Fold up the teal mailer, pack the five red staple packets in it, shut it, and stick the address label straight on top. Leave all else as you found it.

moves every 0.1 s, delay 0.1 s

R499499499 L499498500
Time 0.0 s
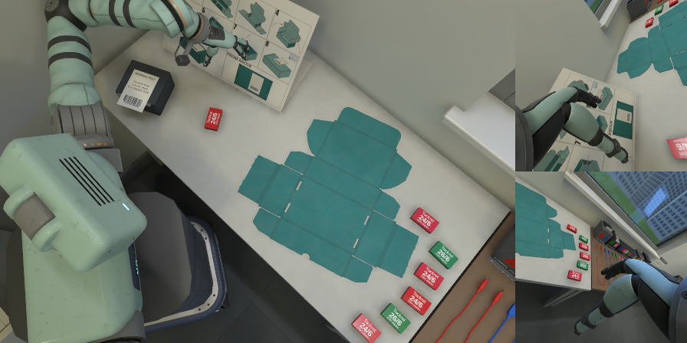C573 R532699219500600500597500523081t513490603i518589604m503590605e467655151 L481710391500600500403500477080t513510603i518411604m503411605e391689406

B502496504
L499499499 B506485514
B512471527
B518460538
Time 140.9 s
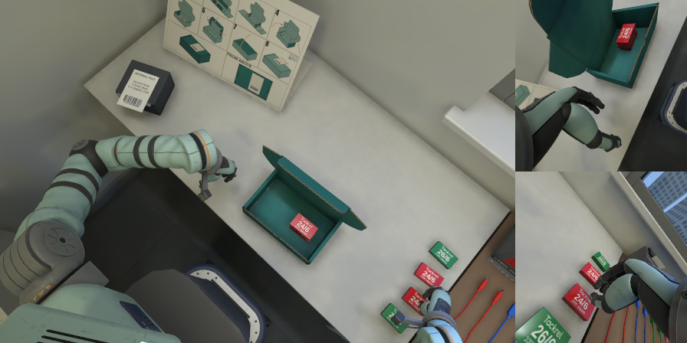C573 R599744250500600500565500576014t513528603i518552604m504555604e551718170 L475730319462591481419458459054t513494605i518427606m503427605e406711325

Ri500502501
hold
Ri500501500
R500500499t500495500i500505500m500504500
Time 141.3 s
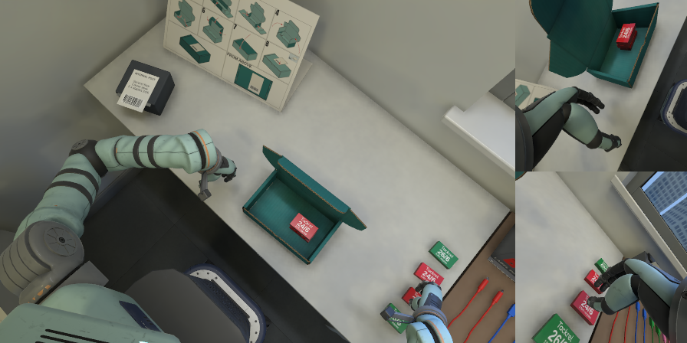C573 R595741252500600500565500576020t513523604i518555605m504556605e551718170 L475730319462591481419458459054t513494605i518427606m503427605e406711325

R502503498500501500500t500490500i500510500m500509500
R504506497500502500500t500485500i500515500m500514500
R505507496t500487500i500513500m500512500
R506508495500502500500i500508500m500508500
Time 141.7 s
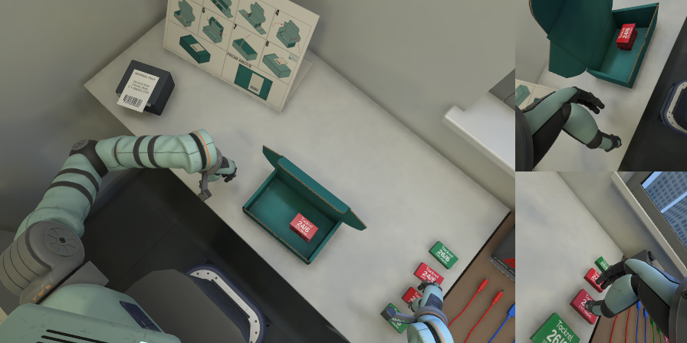C573 R597744251500600500566500575043t513512604i518567606m504567605e550719170 L475730319462591481419458459054t513494605i518427606m503427605e406711325

R506508496
R505507496500502499500
R505507496
R504506497500502500500
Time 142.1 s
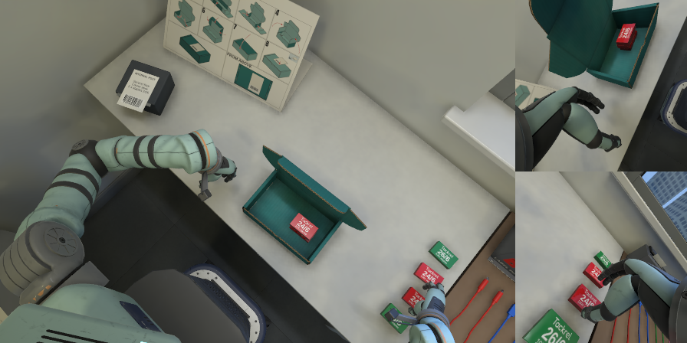C573 R600748250500600500568500573053t513506604i518572606m504572605e549719169 L475730319462591481419458459054t513494605i518427606m503427605e406711325

R504505497500502500500
R504507497
R502513498500501500500
R499518499
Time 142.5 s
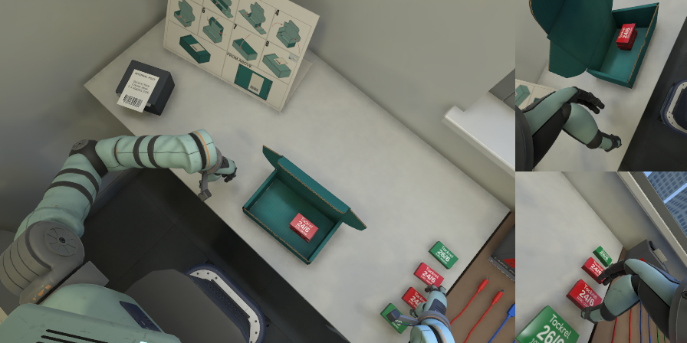C573 R602752248500600500570500572054t513506604i518572606m504572605e548720169 L475730319462591481419458459054t513494605i518427606m503427605e406711325

R499516500
R499512500
hold
R499500499
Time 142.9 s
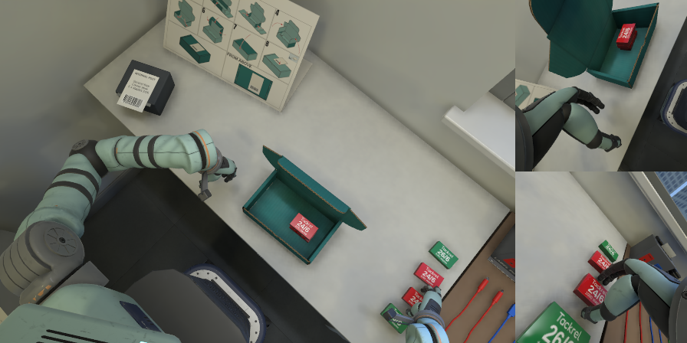C573 R602759249500600500570500571054t513506604i518572606m504572605e546722170 L475730319462591481419458459054t513494605i518427606m503427605e406711325

Rt500503500m500499500
Rt500508500i500494500m500493500
Rt500513500i500489500m500488500
Rt500512500i500489500m500488500
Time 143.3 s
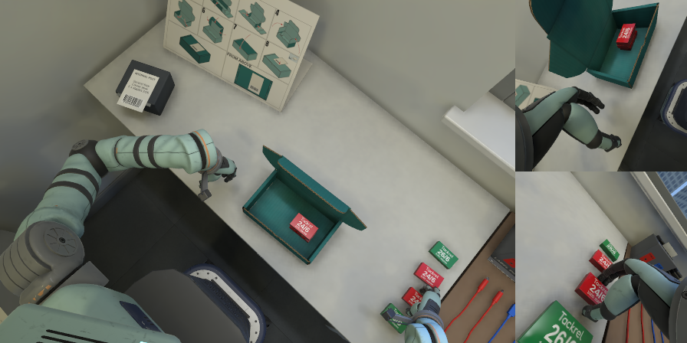C573 R602759248500600500570500571041t513513604i518567606m504566605e546722170 L475730319462591481419458459054t513494605i518427606m503427605e406711325

Rt500510500i500488500m500489500
Rt500502499i500499499m500500499
Rt501508499i500497499m500500499
Rt501514497i500495498m500499498
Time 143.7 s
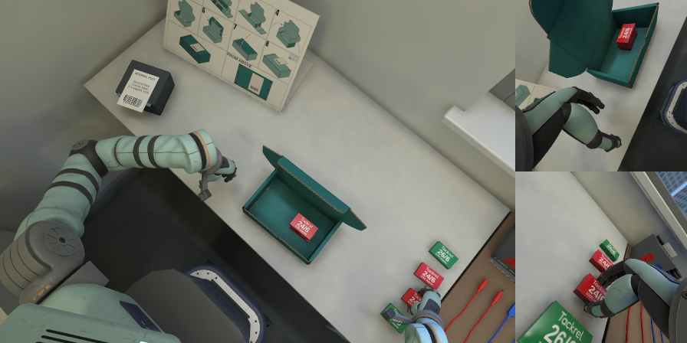C573 R602759248500600500570500571035t513515604i518563605m503563605e546722170 L475730319462591481419458459054t513494605i518427606m503427605e406711325

Rt501512498m500497499
R499494500t500513497i500491498m500494499
R499486500m500493499
R499474499
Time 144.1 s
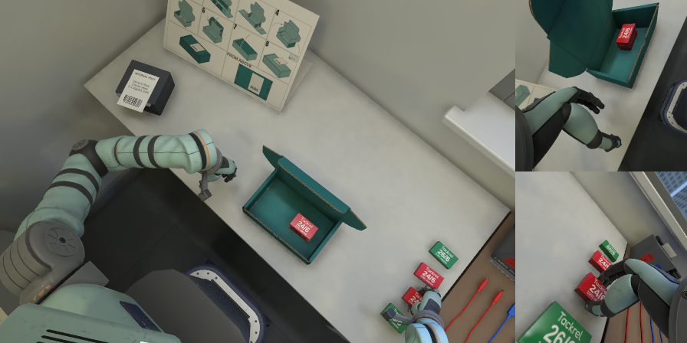C573 R602756249500600500570500571033t513517604i518563605m503563605e547721170 L475730319462591481419458459054t513494605i518427606m503427605e406711325

R499463499m500494499
R499470500
R499486500
hold
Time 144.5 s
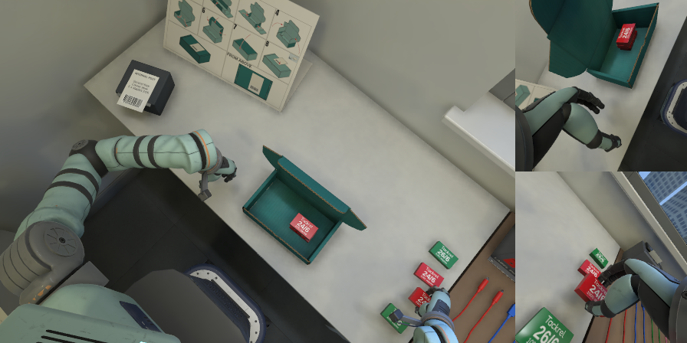C573 R602746248500600500570500571033t513517604i518562605m503563605e550718169 L475730319462591481419458459054t513494605i518427606m503427605e406711325

hold
R484488506500499500500
R467477513
R459476517500499500500
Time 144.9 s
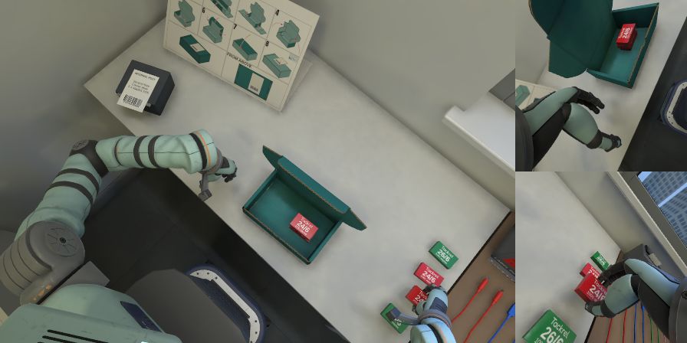C573 R595741251500600500569500572033t513517604i518562605m503563605e550719170 L475730319462591481419458459054t513494605i518427606m503427605e406711325

R456480518500498500500
R453484518e492510516
R450487517
R449489519500498501500
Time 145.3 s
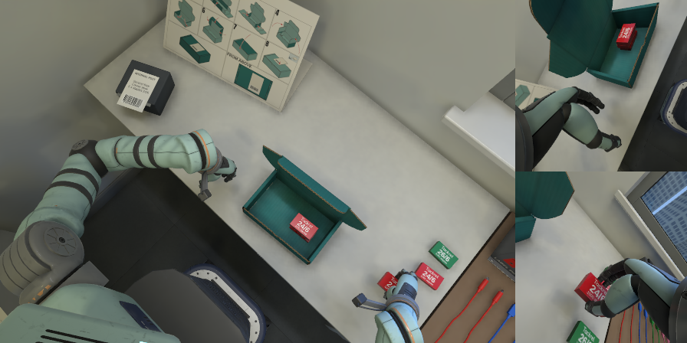C573 R575734259501600500568500573033t513517604i518562605m503563605e547722176 L475730319462591481419458459054t513494605i518427606m503427605e406711325

R450492523
R453495529500498500500
R455497533
R455498535501499500500
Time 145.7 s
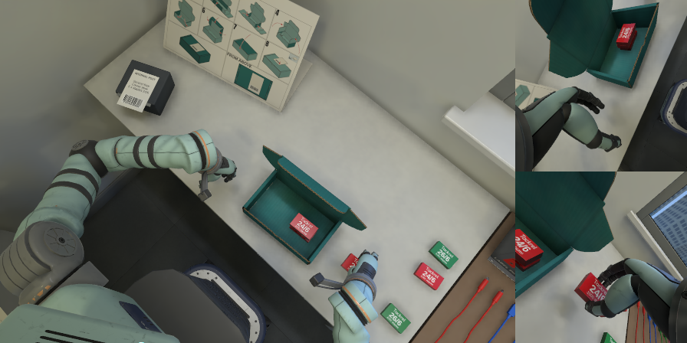C573 R554733271501600499566500575033t513517604i518562605m503563605e541727191 L475730319462591481419458459054t513494605i518427606m503427605e406711325

R455499537501498501500
R456500537
R458500535500498500500e483498537
R460500533e497490533
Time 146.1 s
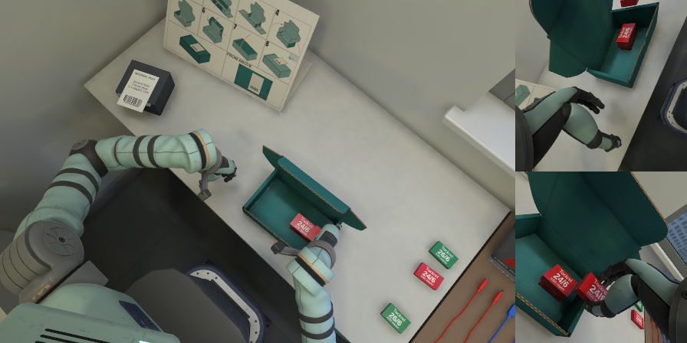C573 R535733288500600499564500576033t513517604i518562605m503563605e532728208 L475730319462591481419458459054t513494605i518427606m503427605e406711325

R463501531e509483531
R468502528501499501500e511480528
R473504524e510480525
R479514522e509482521
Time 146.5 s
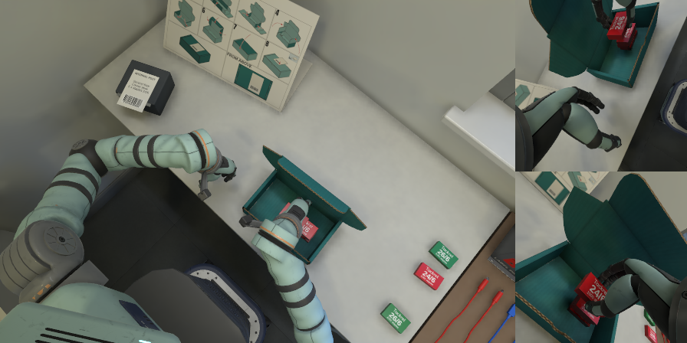C573 R520735301501600500564500577033t513517604i518562605m503563605e535720221 L475730319462591481419458459054t513494605i518427606m503427605e406711325

R484525520e503489515
R492529512e500496506
R498528504e501500498
R501527500e502501495
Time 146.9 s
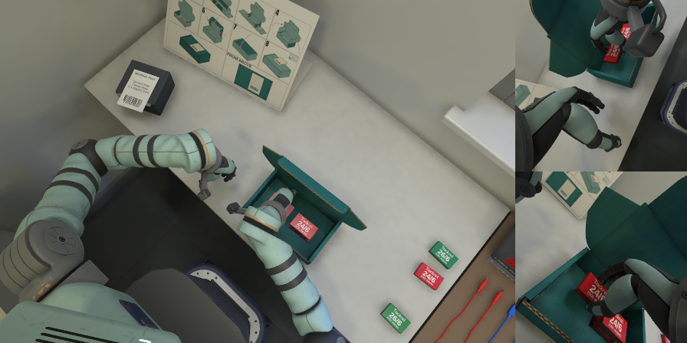C573 R515747307500600499564500577033t513517604i518562605m503563605e535718224 L475730319462591481419458459054t513494605i518427606m503427605e406711325

R502524499e502502496
R501520499e501502497
R500516499e500501498
R500508499t502514497i499492499m501494498e500500499
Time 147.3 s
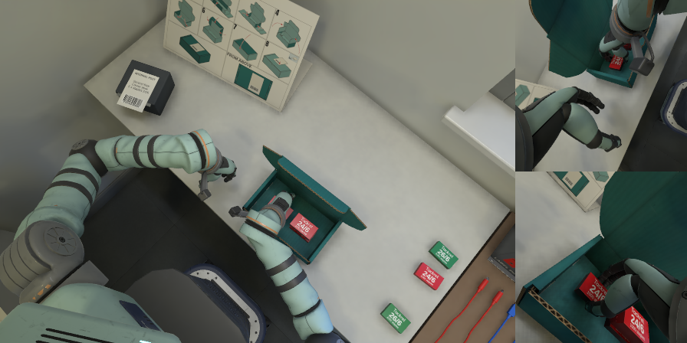C573 R516757308500600500564500577033t513517604i518562605m503563605e536719223 L475730319462591481419458459054t513494605i518427606m503427605e406711325

R500502498t501510498i499494499m500495498e501500500
Rt500503500i500498500m500498500
Rt499500500i501500500m500501500
Rt499499500i501501500m500502500
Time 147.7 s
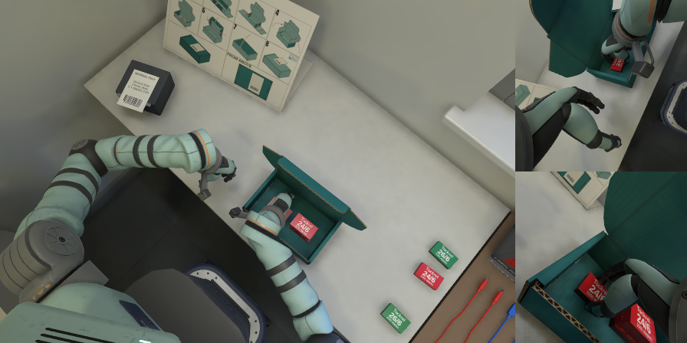C573 R516758307500600500563500577035t513515605i518563605m503563605e536719223 L475730319462591481419458459054t513494605i518427606m503427605e406711325

Rt500499500i500502500m500502500
Rt500498500i500503500m500503500
Rt500495500i500505500m500505500
Rt500495500
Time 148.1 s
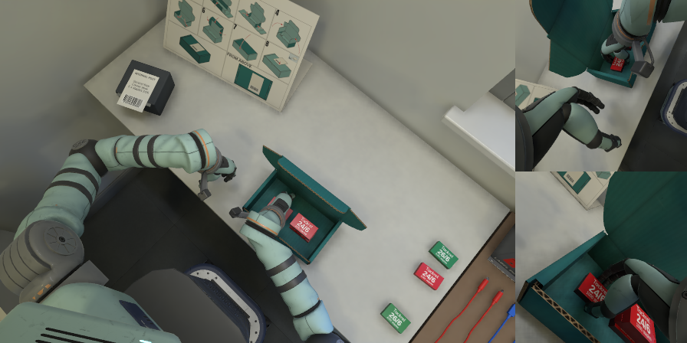C573 R516758307500600500563500577041t513513604i518566605m503567605e536719223 L475730319462591481419458459054t513494605i518427606m503427605e406711325

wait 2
Ri499501500
hold
R500495499t500498500i500502500m500502500
R500474498t500497500i500503500m500503500
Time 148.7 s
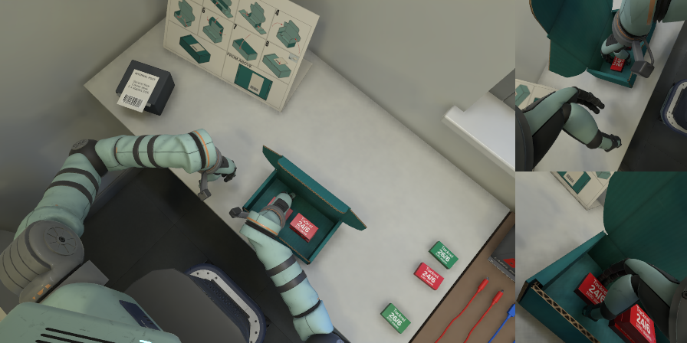C573 R516757307500600500563500577048t513509604i518569605m503569605e536719223 L475730319462591481419458459054t513494605i518427606m503427605e406711325

R500453496
R506447488e504496501
R514452479e508498494
R525469471e514502482
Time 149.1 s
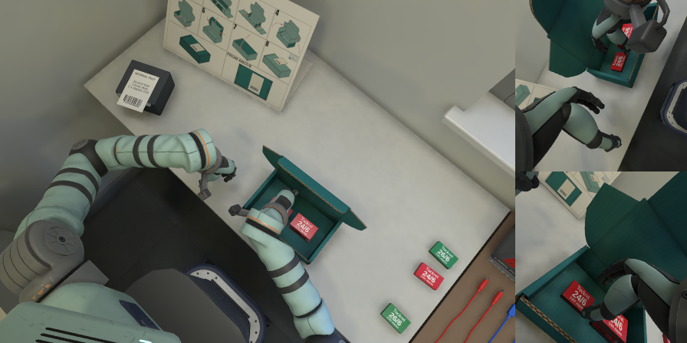C573 R518739304500600500563500577053t512507604i518572605m503572605e538718222 L475730319462591481419458459054t513494605i518427606m503427605e406711325

R534486465e521503470
R541495461e526500461
R545497459e528497455
R547497457e527493450
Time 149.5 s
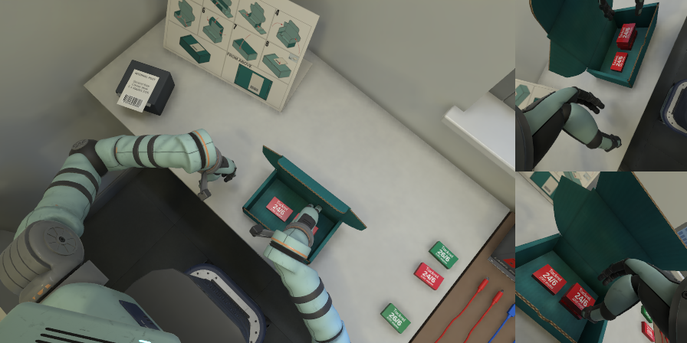C573 R533733289500600501563500577053t512507604i518572605m503572605e548718205 L475730319462591481419458459054t513494605i518427606m503427605e406711325

R548497457e524489448
R548497458e521485447
R547498459
R544499463
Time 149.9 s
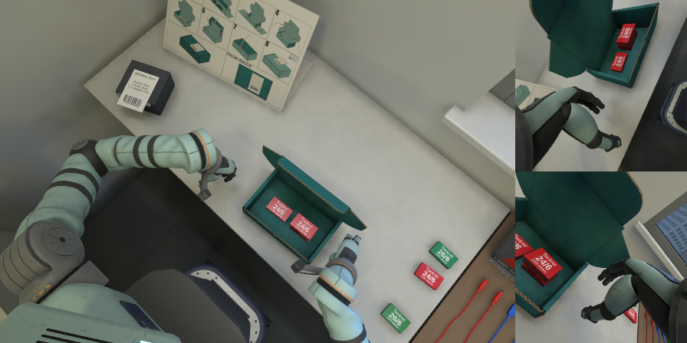C573 R554732271500600501563500577053t512507604i518572605m503572605e558712181 L475730319462591481419458459054t513494605i518427606m503427605e406711325

R543499469
R550499479
R558500490
R563500500
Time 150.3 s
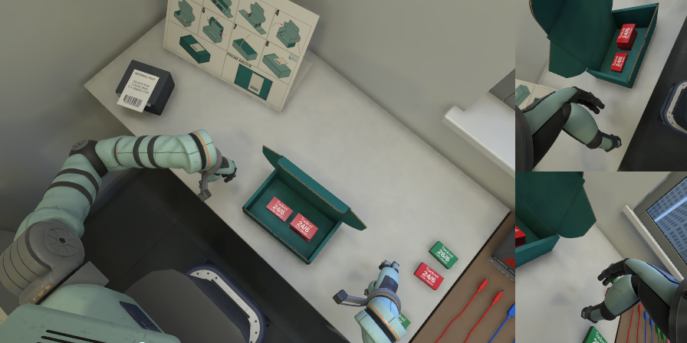C573 R576733260499600500563500577053t512507604i518572605m503572605e561705169 L475730319462591481419458459054t513494605i518427606m503427605e406711325

R563500506
R557501509
R547502510
R533505507
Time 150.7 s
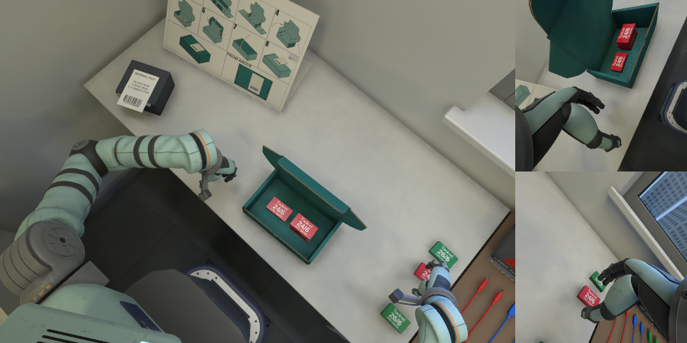C573 R603734262499600500563500577053t512507604i518572605m503572605e565701176 L475730319462591481419458459054t513494605i518427606m503427605e406711325

R520511504
R510526502
R505537501
R501526500
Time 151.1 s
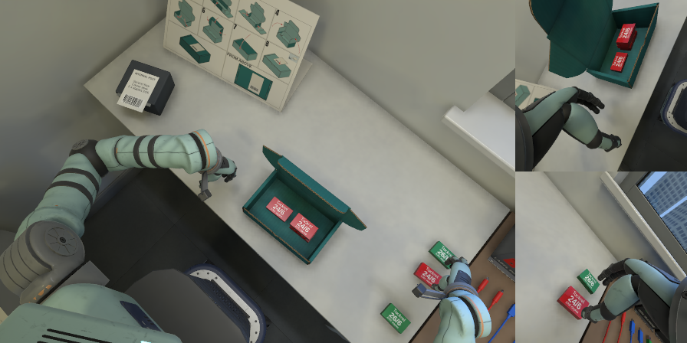C573 R611742264499600500563500577053t512507604i518572605m503572605e564704180 L475730319462591481419458459054t513494605i518427606m503427605e406711325

hold
hold
R498498500
hold
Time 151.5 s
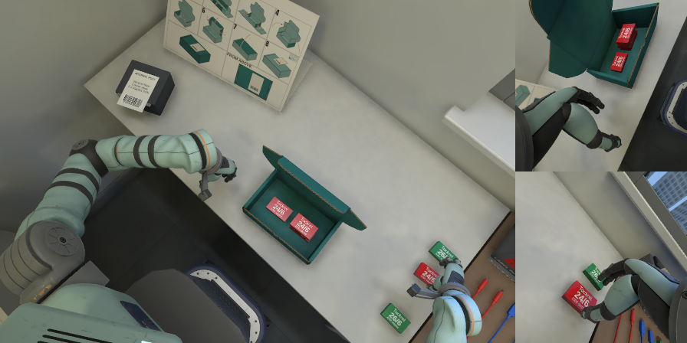C573 R612747264500600500563500577053t512507604i518572605m503572605e563705180 L475730319462591481419458459054t513494605i518427606m503427605e406711325

hold
R499515500
R499529499
R500526499
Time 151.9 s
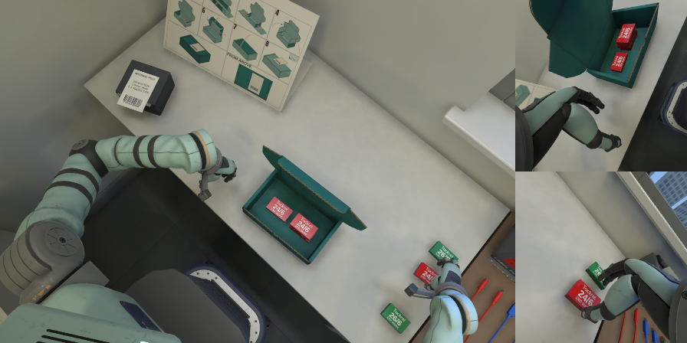C573 R611754264500600500563500577053t512507604i518572605m503572605e561708181 L475730319462591481419458459054t513494605i518427606m503427605e406711325

R500516499
R499507499
hold
hold
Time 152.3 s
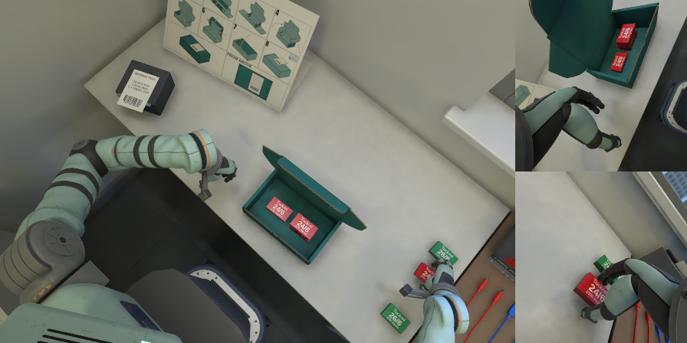C573 R612759264500600500563500577053t512507604i518572605m503572605e560709182 L475730319462591481419458459054t513494605i518427606m503427605e406711325

Rt500503500i500497500m500497500
R499498500t500509500i500491500m500492500
Rt500512500i500488500m500488500
Rt500512500i500488500m500488500
Rt500504500i500498500m500498500
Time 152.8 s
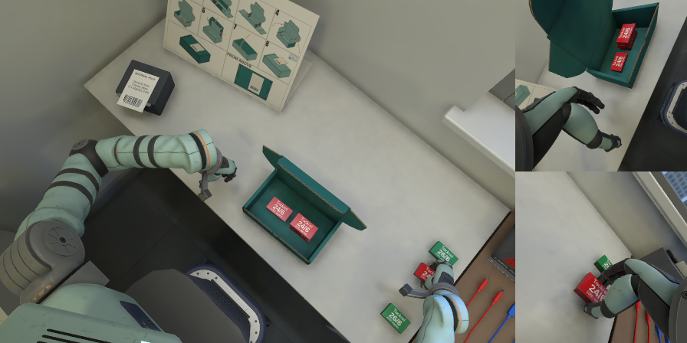C573 R612759264500600500563500577035t512515605i518562606m503562606e560709182 L475730319462591481419458459054t513494605i518427606m503427605e406711325

Rt501504499i500498499
Rt501510498i500495499m500499499
Rt501513497i500492498m500496498
R499497499t501511498
R499491499t501513497i499490498m500494498
